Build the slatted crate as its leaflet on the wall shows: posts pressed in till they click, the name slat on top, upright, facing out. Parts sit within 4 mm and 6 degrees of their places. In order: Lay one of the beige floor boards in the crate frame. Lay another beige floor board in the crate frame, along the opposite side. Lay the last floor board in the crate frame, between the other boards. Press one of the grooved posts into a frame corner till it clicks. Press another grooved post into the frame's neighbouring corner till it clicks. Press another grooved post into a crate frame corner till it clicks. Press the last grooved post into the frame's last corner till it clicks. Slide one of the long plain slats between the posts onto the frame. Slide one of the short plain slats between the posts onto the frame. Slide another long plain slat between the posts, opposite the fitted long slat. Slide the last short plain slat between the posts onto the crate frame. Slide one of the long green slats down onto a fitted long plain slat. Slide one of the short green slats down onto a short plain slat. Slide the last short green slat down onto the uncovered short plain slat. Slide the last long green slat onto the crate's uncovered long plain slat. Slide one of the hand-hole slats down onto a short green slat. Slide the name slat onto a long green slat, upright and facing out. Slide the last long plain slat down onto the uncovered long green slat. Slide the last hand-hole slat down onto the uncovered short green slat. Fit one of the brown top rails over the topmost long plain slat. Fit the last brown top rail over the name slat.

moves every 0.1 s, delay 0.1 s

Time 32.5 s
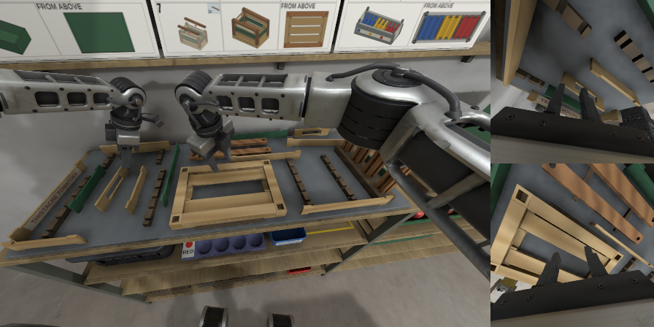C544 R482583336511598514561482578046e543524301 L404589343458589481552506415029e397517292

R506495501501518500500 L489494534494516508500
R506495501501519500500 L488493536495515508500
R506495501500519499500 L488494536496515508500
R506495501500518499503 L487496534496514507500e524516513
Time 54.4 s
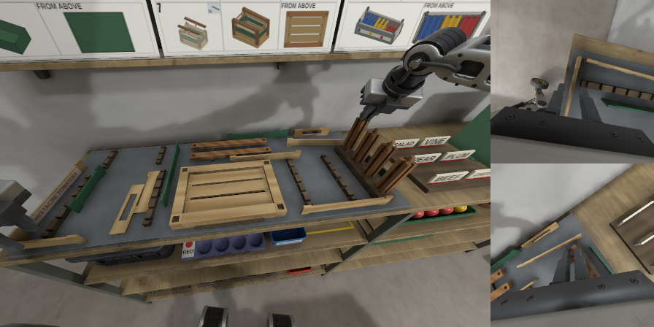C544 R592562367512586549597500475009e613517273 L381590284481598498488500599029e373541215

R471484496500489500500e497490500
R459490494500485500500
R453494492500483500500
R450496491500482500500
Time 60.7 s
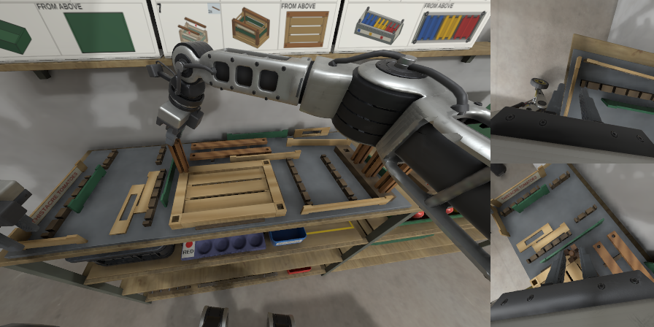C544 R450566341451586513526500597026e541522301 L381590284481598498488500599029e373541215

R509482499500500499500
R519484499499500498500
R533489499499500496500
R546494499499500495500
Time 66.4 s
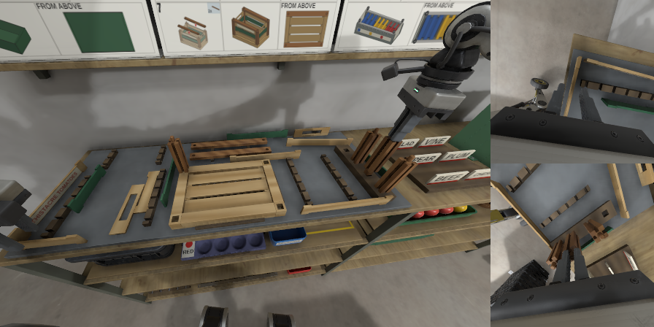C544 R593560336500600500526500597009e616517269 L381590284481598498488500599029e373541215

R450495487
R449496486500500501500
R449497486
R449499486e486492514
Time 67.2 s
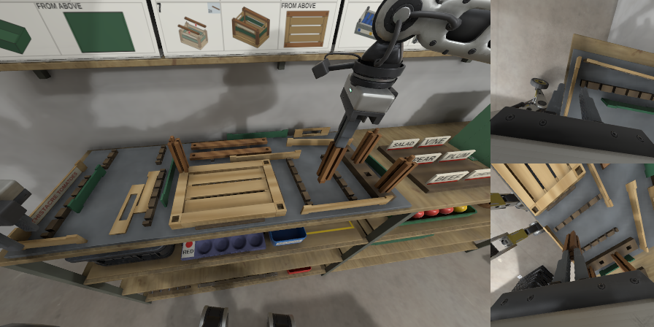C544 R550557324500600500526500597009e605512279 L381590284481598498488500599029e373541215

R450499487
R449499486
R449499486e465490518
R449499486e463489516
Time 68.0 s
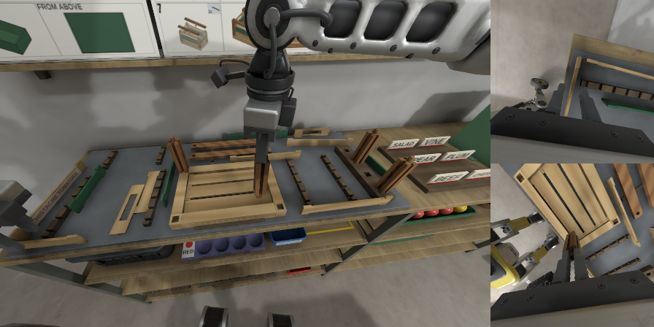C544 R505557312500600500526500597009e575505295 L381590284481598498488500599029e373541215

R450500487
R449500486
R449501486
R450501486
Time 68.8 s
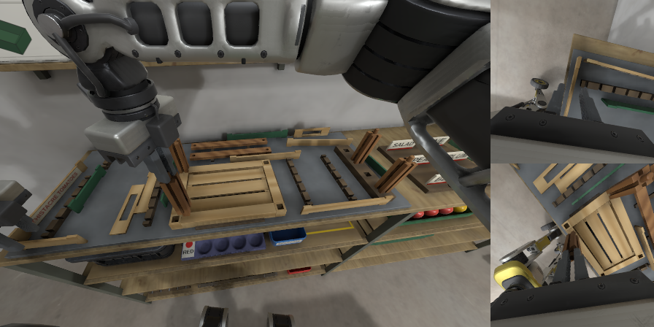C544 R461558300500600499526500597009e532505294 L381590284481598498488500599029e373541215

R493506499
R498503500
R500502500
hold
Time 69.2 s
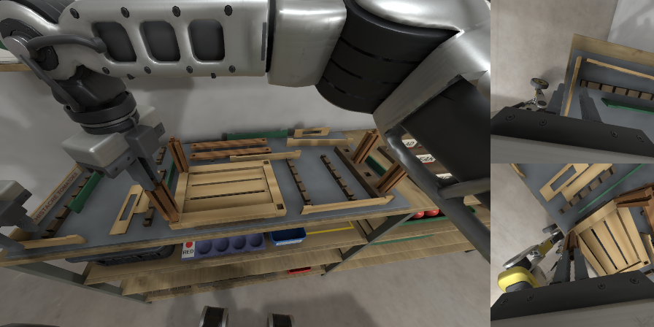C544 R455561298500600500526500597009e527506293 L381590284481598498488500599029e373541215

hold
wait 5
R500498500501499500500
R499497501501498501500
R498499501
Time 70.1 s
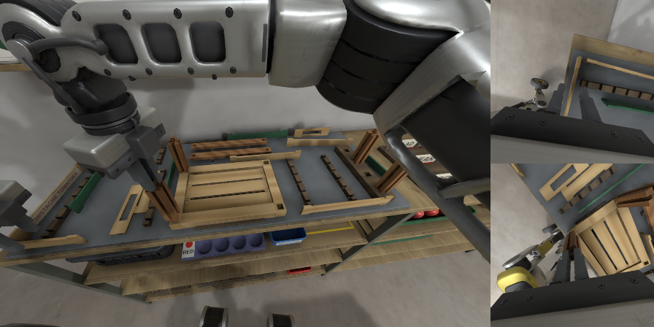C544 R456561298500600500525500597009e528506293 L381590284481598498488500599029e373541215

R499502501
R500502500
hold
hold
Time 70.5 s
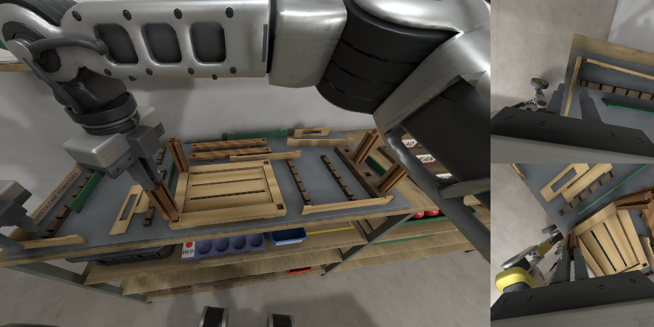C544 R455561299499600501524500597009e528507293 L381590284481598498488500599029e373541215

R500503500
R500506500499500499500
R500507500
R500506500
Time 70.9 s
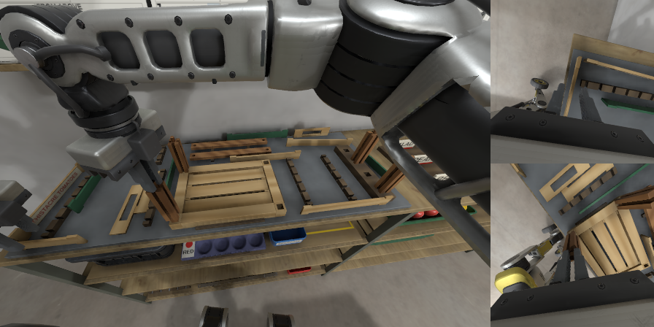C544 R455563299500600500524500597009e527507293 L381590284481598498488500599029e373541215

hold
R500501500
hold
hold
R500504500
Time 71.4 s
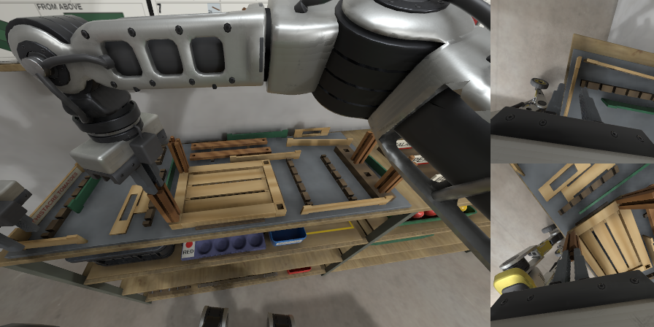C544 R455564299500600500524500597009e527508293 L381590284481598498488500599029e373541215

R500509500
R500512500
R500512500
R500514500
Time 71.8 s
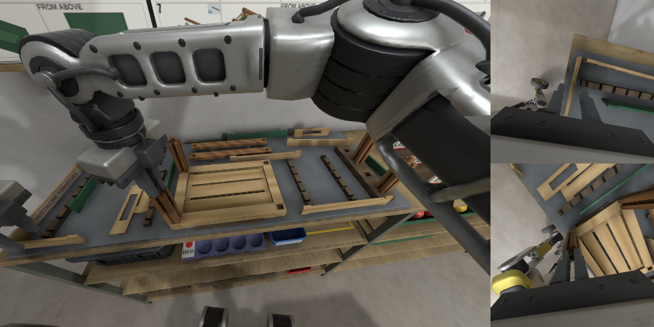C544 R455567299500600500524500597009e527509294 L381590284481598498488500599029e373541216

R500516500
R500516499
R500515499
R500509499
R500503499
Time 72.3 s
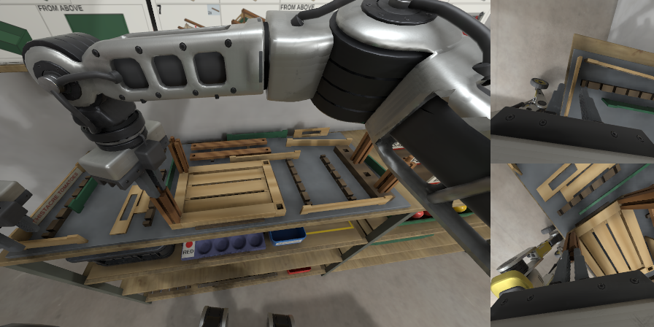C544 R455567299499600500524500597009e527510294 L381590284481598498488500599029e373541216

R500499499
R500496499
R500495499
hold
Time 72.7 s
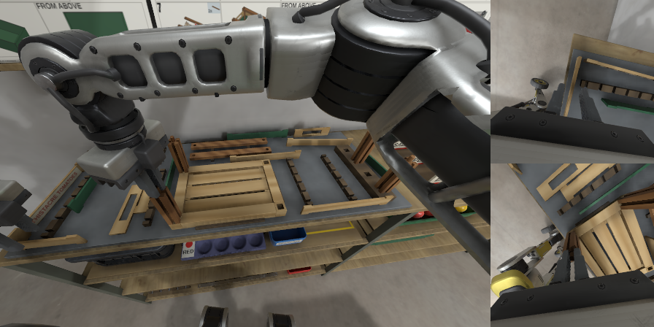C544 R455567298500600500524500597009e527509294 L381590284481598498488500599029e373541215

L500500500
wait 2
R499500499
R499502499500500500517
hold
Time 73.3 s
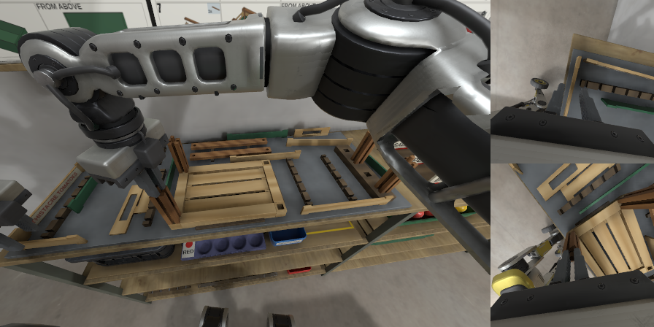C544 R455567298500600500524500597009e527509294 L381590284481598498488500599029e373541215

hold
hold
R501499501
R500493501
R502486501
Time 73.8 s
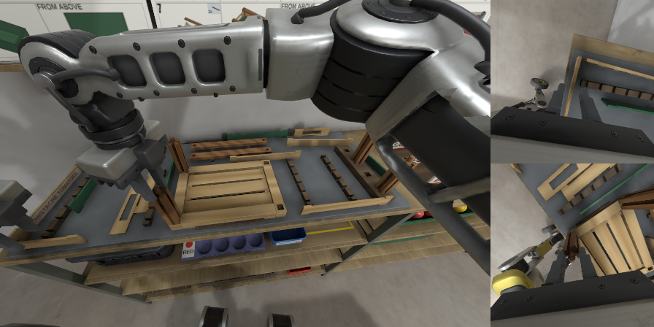C544 R455567298500600500524500597026e527509294 L381590284481598498488500599029e373541215

R509482503500499500500
R520483507500498500500
R534489512500497500500
R544494517500496500500
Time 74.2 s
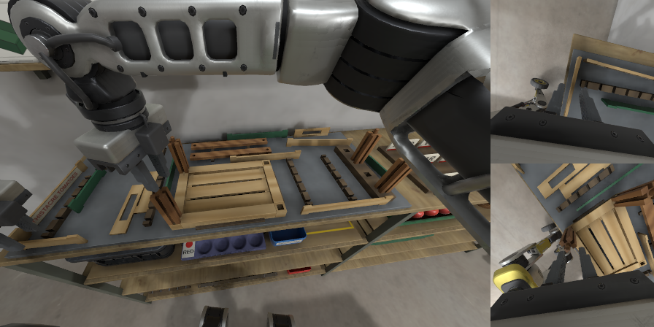C544 R460560300500600500523500597026e532506294 L381590284481598498488500599029e373541216

R549497519500496500500
R550499519500496500500
R550499519500496500500
R550499519500496499500e544500498
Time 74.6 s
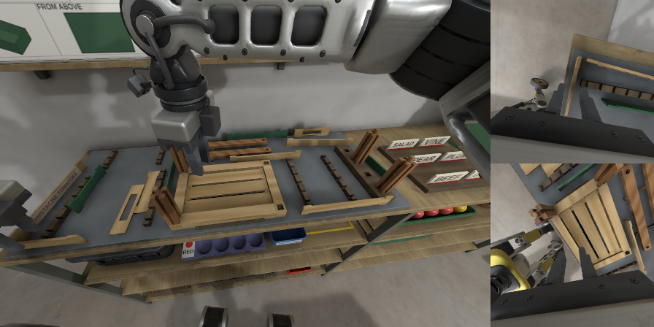C544 R480558308499600500517500599026e552506298 L381590284481598498488500599029e373541215

R550500519500496499500e543501495
R549500519500496499503e542504493
R550500519500497500500e540505491
R550500519500497500500
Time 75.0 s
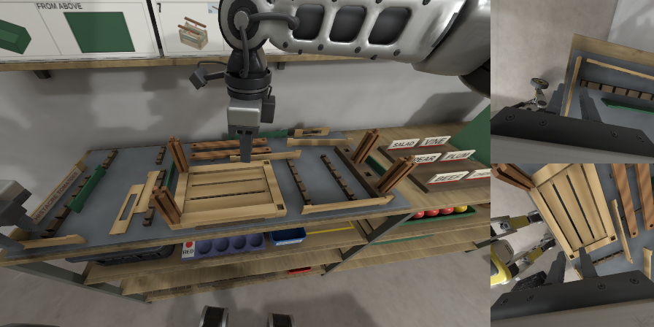C544 R503558317499600500510500599029e572506296 L381590284481598498488500599029e373541215

R549500518500496499500
R549500518500496499500
R550501519500497499500
R550501519500497500503
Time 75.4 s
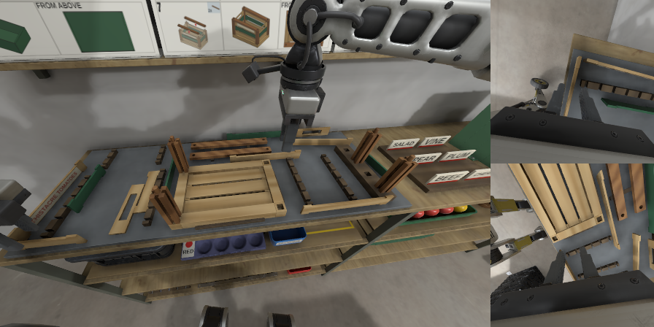C544 R525557325500600500505500600029e588509291 L381590284481598498488500599029e373541215

R549500519500497500500
R549500519500497499500
R549501519500496499500
R550501519500496500500
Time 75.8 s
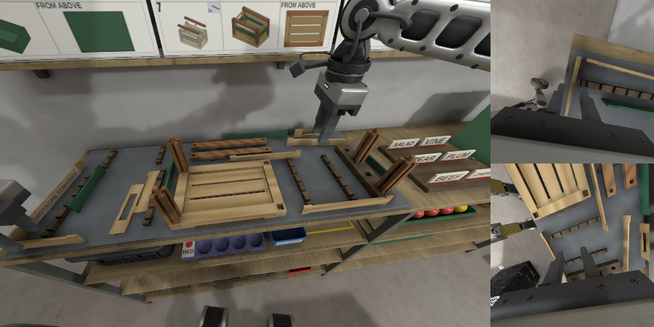C544 R547557334500600500500500600032e599513285 L381590284481598498488500599029e373541215

R550501519500497500500e512501490
R550501519500496499500
R549500519501496499500
R549502519500496500500
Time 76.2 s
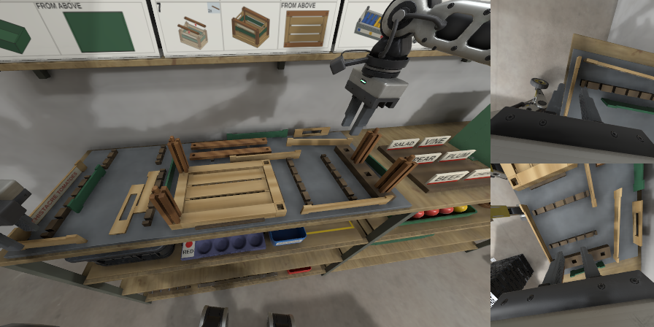C544 R569558342500600500494500600032e605514281 L381590284481598498488500599029e373541215

R548504518500496500500
R544506517500496499500
R532508512501497499500
R518509507501498500500
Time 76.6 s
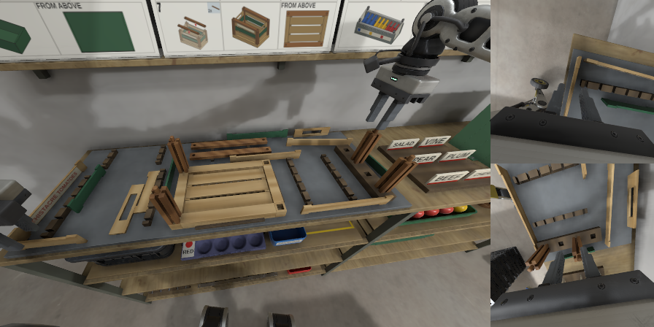C544 R590560350499600499488500599032e606516281 L381590284481598498488500599029e373541215

R508506503
hold
R499500501500500499500
hold
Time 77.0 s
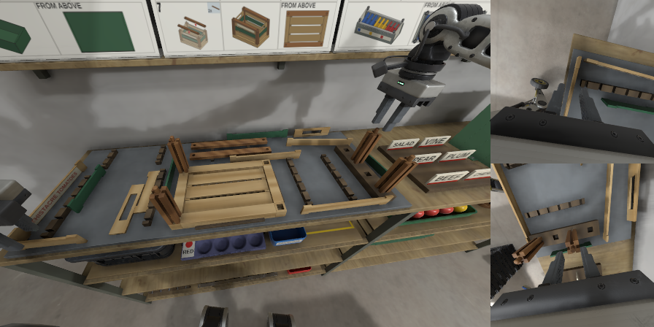C544 R595562352499600500486500599032e606518281 L381590284481598498488500599029e373541215

hold
R499505500
R499510500
R500513500
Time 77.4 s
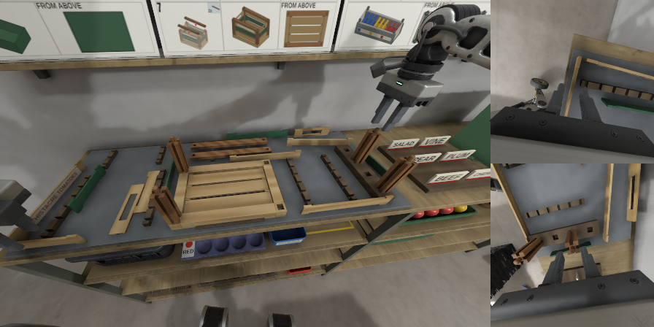C544 R595563352500600500486500599032e605518281 L381590284481598498488500599029e373541216

R500512500
R499508500
hold
hold
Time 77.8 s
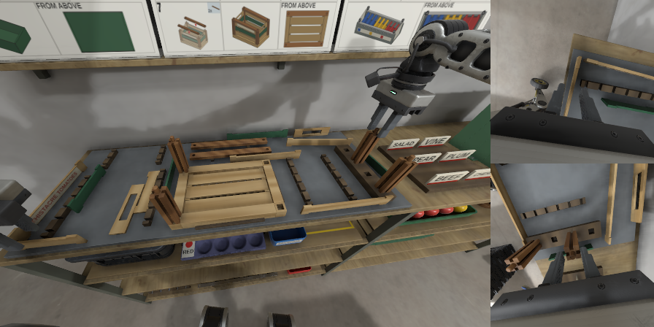C544 R595568352500600500486500599032e606520281 L381590284481598498488500599029e373541215

R500499500500500500468
hold
hold
hold
